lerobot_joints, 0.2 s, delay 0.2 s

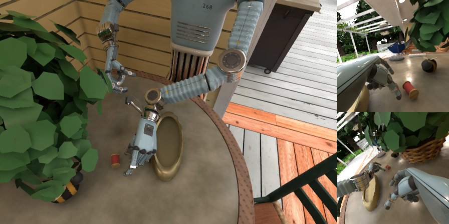R joints -22 53 1 127 76 -35 51, 375 -197 848, -7 91 -41, 93 -9 -36, 60, tips 16 50 128, 25 127 127, 6 127 127, -10 63 72, -21 60 63. L joints 63 14 -84 63 -11 -62 140, 676 -64 765, 38 -41 -83, -89 -41 -21, 39, tips 16 -45 128, 16 -133 127, 7 -69 82, -9 -63 72, -20 -61 62. Torso joints 368. Camera 925 118 1372, -64 -15 -75, -30 95 7
{"right_j1.pos": -22.1, "right_j2.pos": 53.5, "right_j3.pos": 1.5, "right_j4.pos": 126.6, "right_j5.pos": 76.4, "right_j6.pos": -34.6, "right_j7.pos": 51.5, "right_grip.pos": 56, "right_thumb_x.pos": 16.3, "right_thumb_y.pos": 50.5, "right_thumb_z.pos": 128.0, "right_index_x.pos": 25.5, "right_index_y.pos": 127.2, "right_index_z.pos": 127.4, "right_middle_x.pos": 6.4, "right_middle_y.pos": 126.9, "right_middle_z.pos": 127.2, "right_ring_x.pos": -9.7, "right_ring_y.pos": 62.9, "right_ring_z.pos": 71.6, "right_little_x.pos": -20.6, "right_little_y.pos": 60.1, "right_little_z.pos": 63.2, "left_j1.pos": 63.4, "left_j2.pos": 13.8, "left_j3.pos": -84.4, "left_j4.pos": 62.5, "left_j5.pos": -10.5, "left_j6.pos": -61.8, "left_j7.pos": 140.4, "left_grip.pos": 36, "left_thumb_x.pos": 16.4, "left_thumb_y.pos": -45.0, "left_thumb_z.pos": 127.9, "left_index_x.pos": 16.4, "left_index_y.pos": -132.6, "left_index_z.pos": 127.2, "left_middle_x.pos": 6.8, "left_middle_y.pos": -68.8, "left_middle_z.pos": 81.7, "left_ring_x.pos": -9.4, "left_ring_y.pos": -62.9, "left_ring_z.pos": 71.9, "left_little_x.pos": -20.4, "left_little_y.pos": -60.9, "left_little_z.pos": 62.2, "t1.pos": 368.1}

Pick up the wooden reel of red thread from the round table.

{"right_j1.pos": -25.1, "right_j2.pos": 56.0, "right_j3.pos": 4.3, "right_j4.pos": 125.9, "right_j5.pos": 77.6, "right_j6.pos": -34.4, "right_j7.pos": 48.5, "right_grip.pos": 56, "right_thumb_x.pos": 16.1, "right_thumb_y.pos": 49.7, "right_thumb_z.pos": 128.0, "right_index_x.pos": 25.6, "right_index_y.pos": 127.0, "right_index_z.pos": 127.4, "right_middle_x.pos": 6.4, "right_middle_y.pos": 127.1, "right_middle_z.pos": 127.2, "right_ring_x.pos": -10.0, "right_ring_y.pos": 63.0, "right_ring_z.pos": 71.6, "right_little_x.pos": -19.5, "right_little_y.pos": 60.2, "right_little_z.pos": 63.3, "left_j1.pos": 62.5, "left_j2.pos": 0.0, "left_j3.pos": -84.1, "left_j4.pos": 45.9, "left_j5.pos": -13.8, "left_j6.pos": -65.3, "left_j7.pos": 147.1, "left_grip.pos": 35, "left_thumb_x.pos": 16.0, "left_thumb_y.pos": -44.7, "left_thumb_z.pos": 127.9, "left_index_x.pos": 16.4, "left_index_y.pos": -132.4, "left_index_z.pos": 127.2, "left_middle_x.pos": 6.8, "left_middle_y.pos": -68.8, "left_middle_z.pos": 81.4, "left_ring_x.pos": -9.6, "left_ring_y.pos": -63.0, "left_ring_z.pos": 70.8, "left_little_x.pos": -20.0, "left_little_y.pos": -60.9, "left_little_z.pos": 62.9, "t1.pos": 368.8}
